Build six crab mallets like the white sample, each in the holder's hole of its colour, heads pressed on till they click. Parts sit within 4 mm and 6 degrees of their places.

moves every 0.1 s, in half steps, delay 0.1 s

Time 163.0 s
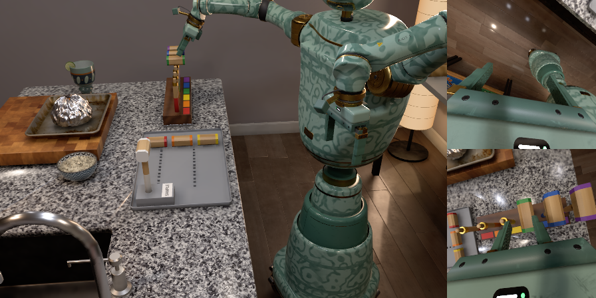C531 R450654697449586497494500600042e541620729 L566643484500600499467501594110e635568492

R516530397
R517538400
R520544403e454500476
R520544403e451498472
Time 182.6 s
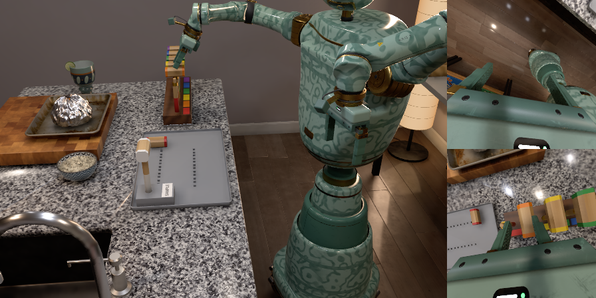C531 R448654663450587497494500600042e522619718 L566643484500600499467501594110e635568491

R454522407
R459534407
R464544409
R470552411
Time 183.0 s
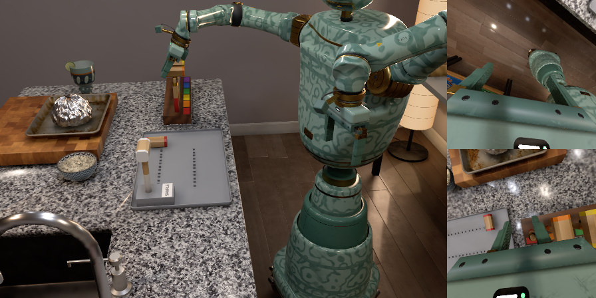C531 R438658645451587497494500600042e508619704 L566644484500600499467501594110e635568492

R476560413
R483566416
R489572418
R494576422499500502500
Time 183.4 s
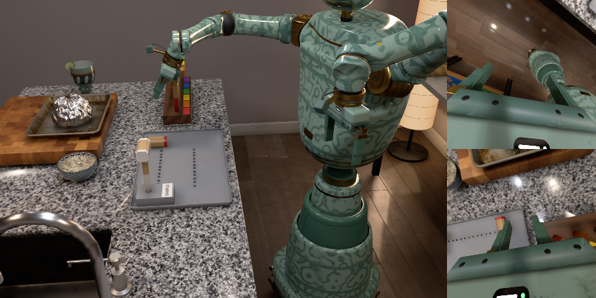C531 R433670626451587497494500600042e499623688 L566644484500600499467501594110e635568492

R498582426
R503582432
R506572445
R508558458
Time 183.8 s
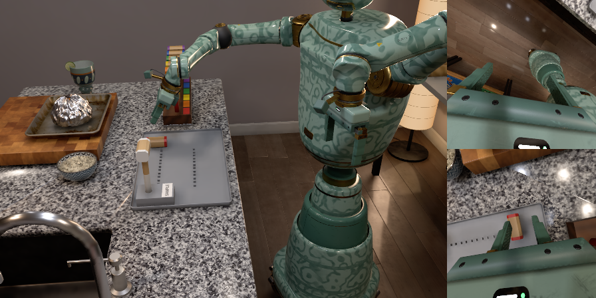C531 R431687610451587498495499600042e494632673 L566644484500600499467501594110e635568492

R507534477
hold
hold
hold
